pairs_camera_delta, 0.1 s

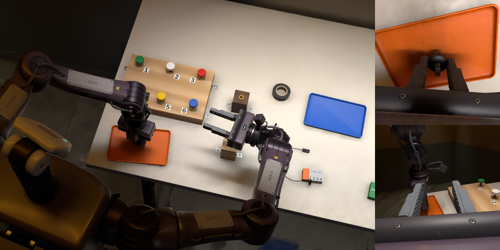R 70 -18 1875, -92 -34 17, 38 -81 44, 45. L -160 50 2041, -2 47 88, 92 35 -17, 29. Camera 2667, 2 -47 -88

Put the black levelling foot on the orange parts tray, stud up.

R: position x=+0 y=+0 z=+0 | L: position x=+0 y=+1 z=+2 grip=-29
